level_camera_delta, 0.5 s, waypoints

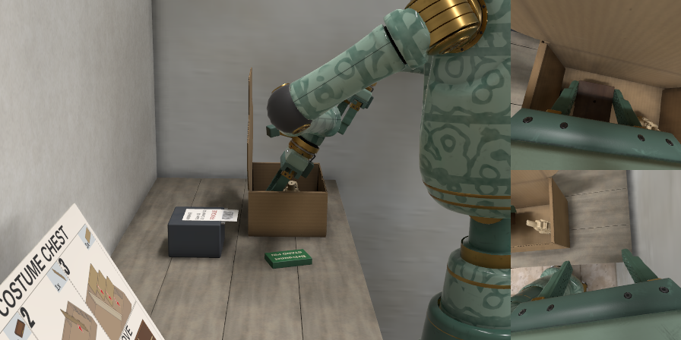R 223 384 1911, -47 88 -5, -12 0 99, 85. L 40 488 1618, -53 85 1, 2 1 100, 58. Base. Camera 1345, 0 26 97, 100 0 0

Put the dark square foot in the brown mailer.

R500500500 L501552500501500500490
